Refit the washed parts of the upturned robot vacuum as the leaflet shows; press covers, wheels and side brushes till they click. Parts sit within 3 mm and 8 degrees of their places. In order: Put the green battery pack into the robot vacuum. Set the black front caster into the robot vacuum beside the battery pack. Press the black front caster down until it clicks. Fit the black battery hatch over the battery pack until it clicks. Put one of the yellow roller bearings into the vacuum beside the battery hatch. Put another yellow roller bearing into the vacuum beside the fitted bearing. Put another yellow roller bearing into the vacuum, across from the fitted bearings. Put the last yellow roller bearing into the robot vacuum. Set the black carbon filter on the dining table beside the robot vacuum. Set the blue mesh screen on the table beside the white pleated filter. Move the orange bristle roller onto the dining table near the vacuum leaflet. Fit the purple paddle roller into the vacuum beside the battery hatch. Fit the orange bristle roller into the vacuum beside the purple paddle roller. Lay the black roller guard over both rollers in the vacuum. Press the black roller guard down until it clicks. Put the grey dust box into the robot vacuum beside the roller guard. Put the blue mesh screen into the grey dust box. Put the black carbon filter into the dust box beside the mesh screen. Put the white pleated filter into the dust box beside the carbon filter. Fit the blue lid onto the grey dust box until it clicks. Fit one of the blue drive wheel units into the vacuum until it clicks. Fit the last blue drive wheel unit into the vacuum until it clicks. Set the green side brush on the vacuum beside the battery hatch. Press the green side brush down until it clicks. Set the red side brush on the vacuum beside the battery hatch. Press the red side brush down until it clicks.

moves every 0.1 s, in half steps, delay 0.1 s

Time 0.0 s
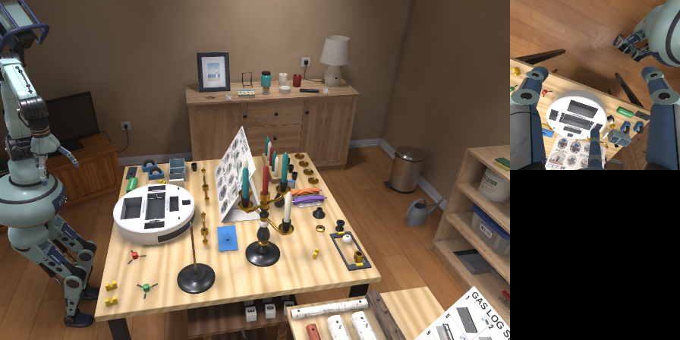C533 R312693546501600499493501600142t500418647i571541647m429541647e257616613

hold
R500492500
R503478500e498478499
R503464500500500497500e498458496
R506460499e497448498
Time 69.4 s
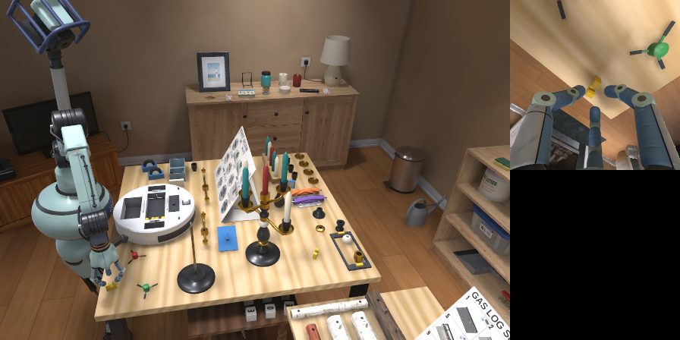C533 R377756472499600500544500410034t500475647i521513647m478513646e347639532

hold
R500500500
hold
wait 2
R500518497
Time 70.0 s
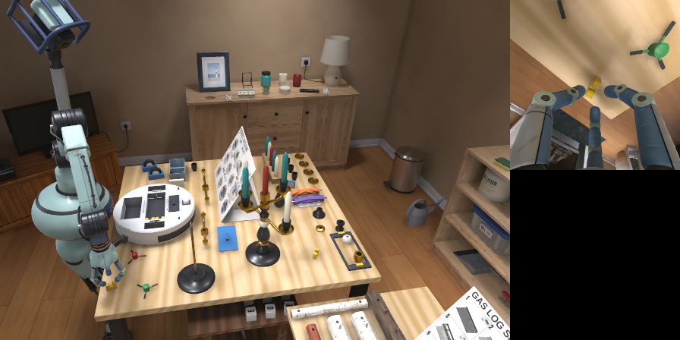C533 R377756472499600500544500410034t500475647i521513647m478513646e347639532

R497534495501500498500
R498534496
R498526499
R499514502
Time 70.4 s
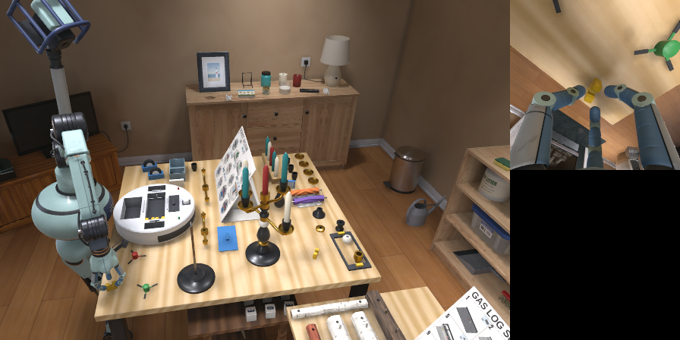C533 R377762472500600500544500410034t500475647i521513647m478513646e348643529

R500504500
hold
hold
Rt500504501i497498500m503498500
hold
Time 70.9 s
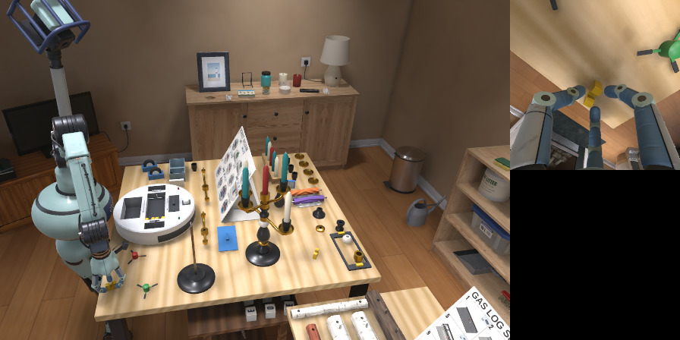C533 R377764472500600500544500410033t500476647i521512647m479512646e348643529

Rt500504501
Rt500505501i496498500m503498501
Rt500505500i496498500m503498501
Rt500507499i497498500m504498500
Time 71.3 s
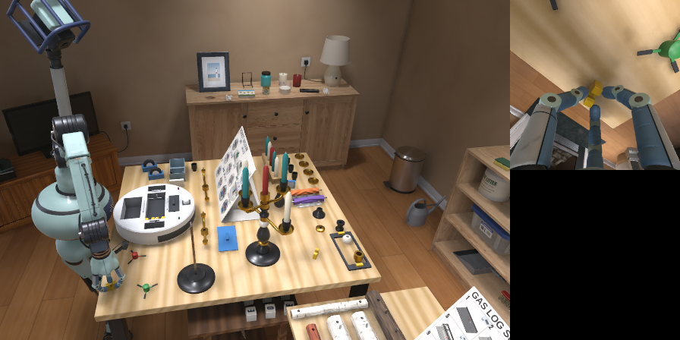C533 R377764472500600500544500410023t500482648i517510647m482510647e348643529

Rt500507498
Rt500508498m503498499
Rt500509497i498498499m504496498
Rt500510496i497496498m505494497
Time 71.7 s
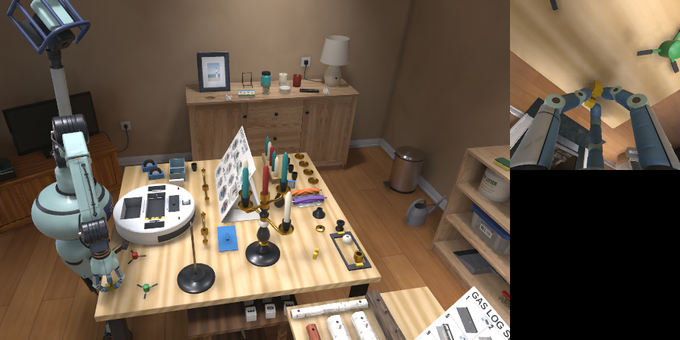C533 R377764472500600500544500410019t500486648i516510647m484511647e348643529

Rt500511495i497494498m505493497
Rt500512494i497493497m504492497
R500496500i497492497m504491497
R500480500500502500500
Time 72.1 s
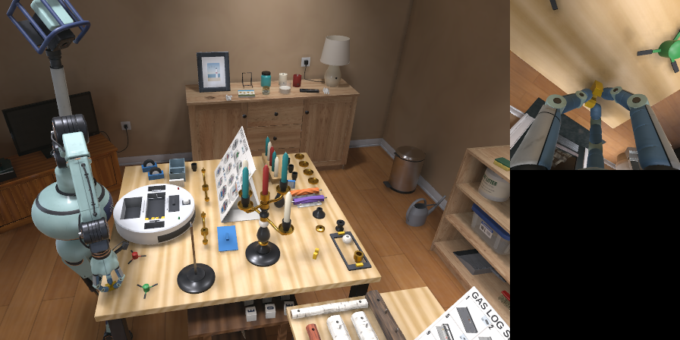C533 R377763472500600500544500410018t500487647i515510647m484511647e348643529

R501462506
R506450535500502500500
R511448570500504500500
R514456592500506500500
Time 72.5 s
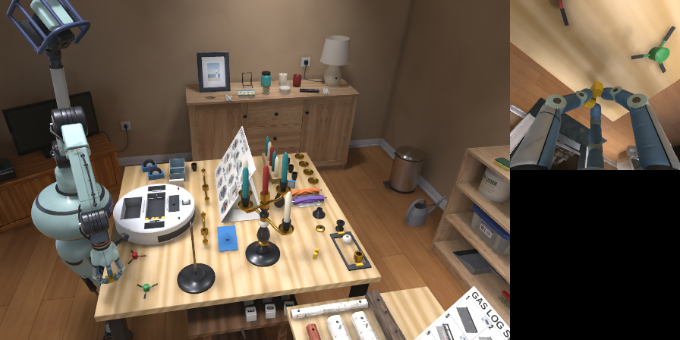C533 R378754479501600500542500409018t500487647i515510647m484511647e346634537

R516464599500506500500
R518468600500508500500
R518470603502508501500
R518470603503508500500
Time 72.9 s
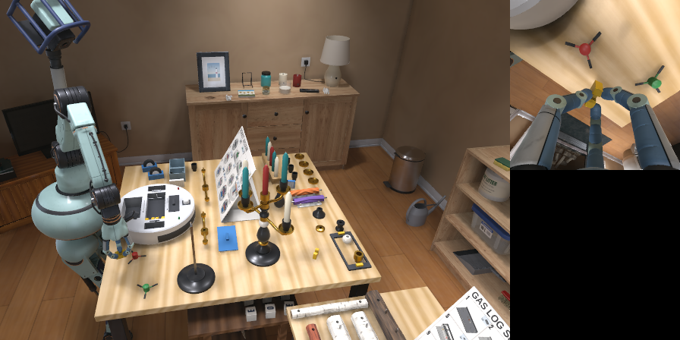C533 R381746501501600499537499407018t500487647i515510647m484511647e345623552

R519472602501508498500
R521476603501508498500
R521480603502508501500
R518486603502510501500
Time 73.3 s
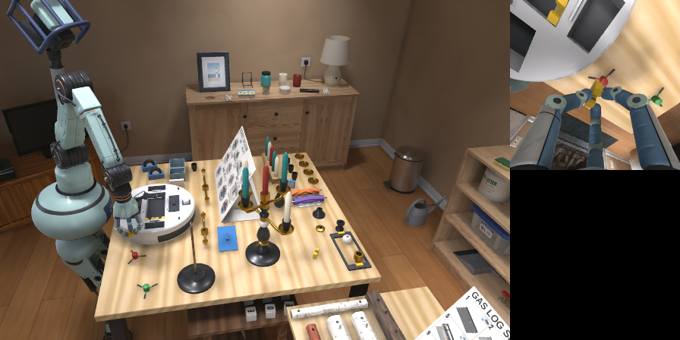C533 R386741524501600499531498405017t500487647i515510647m484511647e342616567

R518490606503510500500
R518494606501508498500
R518496606501508498500
R518498606503508500500
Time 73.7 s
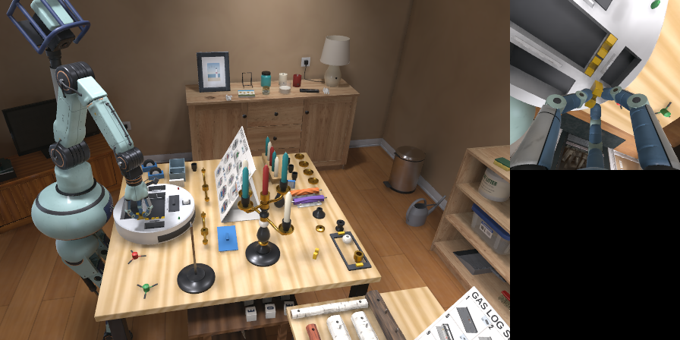C533 R390739547502600498524498403017t500487647i515510647m484511647e339613578

R520500604503508500500
R518502606501508498500
R518502606501508498500
R518502606502508501500
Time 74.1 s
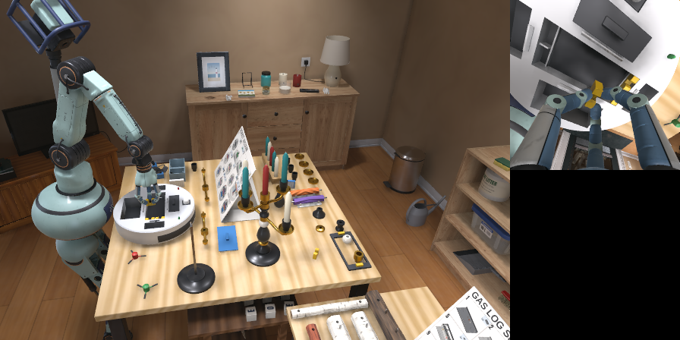C533 R393740570502600498519498402017t500487647i515510647m484511647e338611586

R519502602502506501500
R516506589503504500500
R513508571
R509510547501502498500
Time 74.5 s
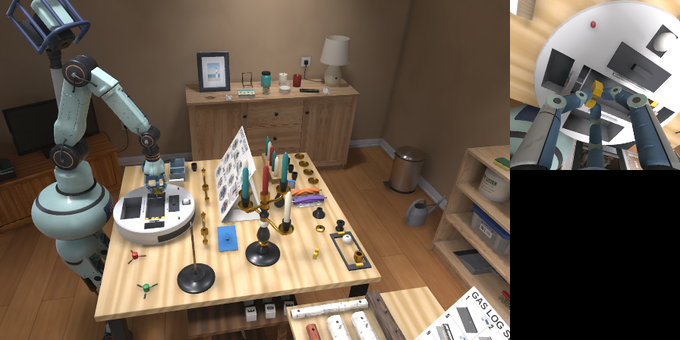C533 R397741589502600498515498401017t500487647i515510647m484511647e339612592

R505510527
R504508511
hold
hold
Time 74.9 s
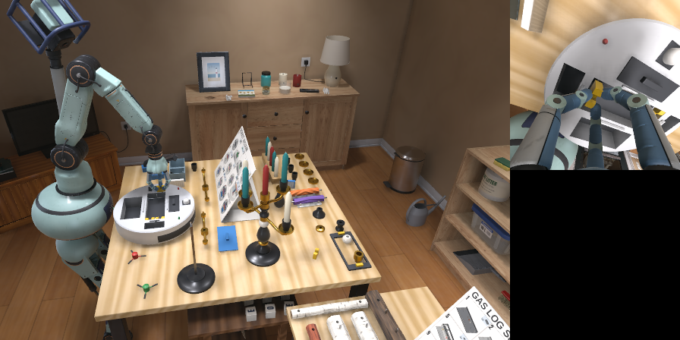C533 R397742593502600498515498401017t500487647i515510647m484511647e341612593

hold
R499500502
hold
hold
hold
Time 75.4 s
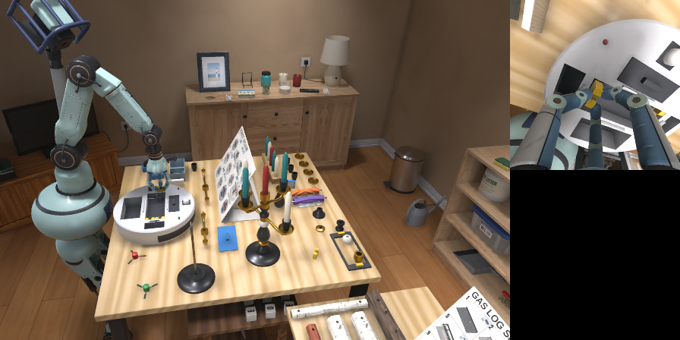C533 R397742593502600499515498401017t500487647i515510647m484511647e341612593

R498508499500500503500
R497514498501500506500
R498516499
R500512500
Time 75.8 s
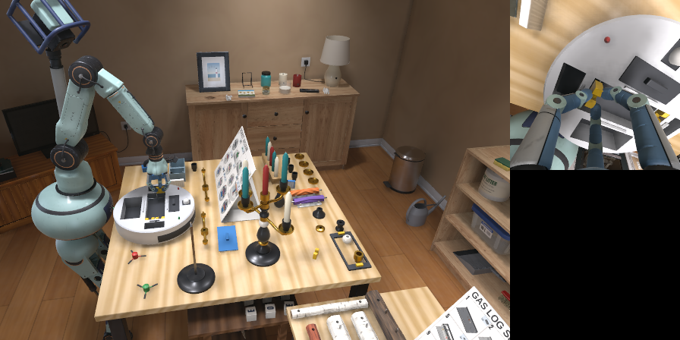C533 R397745593500600499515499401017t500487647i515510647m484511647e344614593

R500510500
R500508500
hold
hold
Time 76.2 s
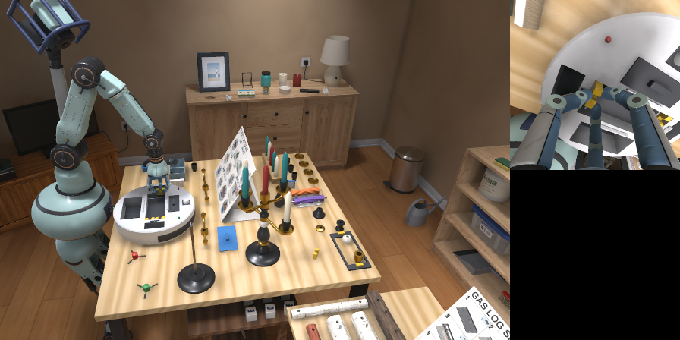C533 R397746593500600499515499401017t500487647i515510647m484511647e345614593

hold
R499504502
R499508502
hold
hold
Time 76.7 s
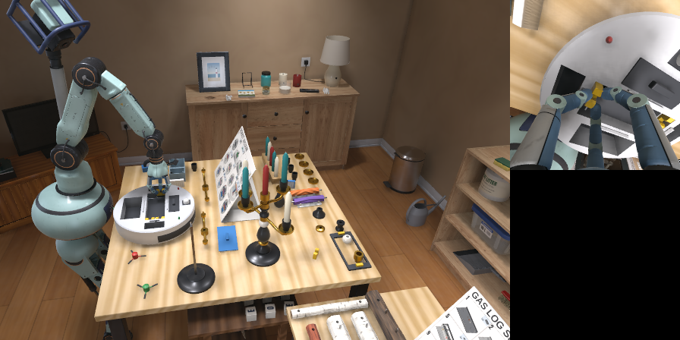C533 R397747593500600499515499401017t500487647i515510647m484511647e346614593

hold
Rt500496499i503502499m497502499
hold
Rt500496499
